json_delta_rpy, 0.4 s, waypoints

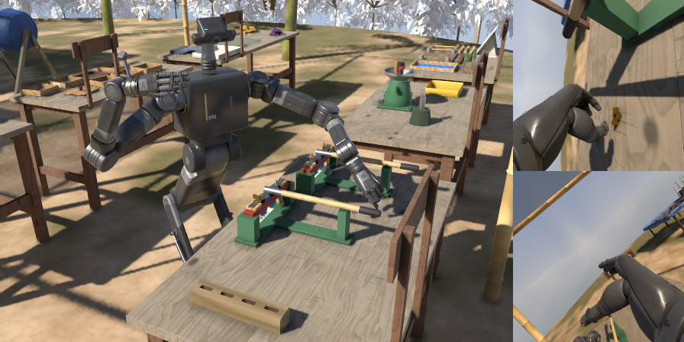R 388 -307 585, 30 95 -1, 92 -28 28, 96, tips 15 -12 123, 21 106 124, 4 106 125, -13 107 122, -28 104 102. L 654 310 59, 16 42 -89, -93 36 0, 18, tips 15 -24 124, 15 -69 126, 7 -44 75, -10 -40 66, -21 -39 60. Base. Camera 1792 -962 945, -76 50 -41, 56 83 -2

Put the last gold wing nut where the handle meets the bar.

{"right": {"position": {"x": -0.2, "y": 0.1, "z": 0.1}}, "left": {"position": {"x": 0.8, "y": 0.9, "z": -32.4}, "rotation": {"roll": -0.5, "pitch": 0.2, "yaw": 1.7}, "thumb": {"thumb_x": 0.1, "thumb_y": 0.2, "thumb_z": 0.0}, "index": {"index_x": -0.1, "index_y": 0.0, "index_z": 0.0}, "middle": {"middle_x": 0.0, "middle_y": -0.1, "middle_z": 0.2}, "ring": {"ring_x": 0.0, "ring_y": 0.0, "ring_z": -0.2}, "little": {"little_x": 0.6, "little_y": -0.2, "little_z": -0.6}}, "base": {"forward": 0.0, "left": -0.1, "turn_left": 0.0}}
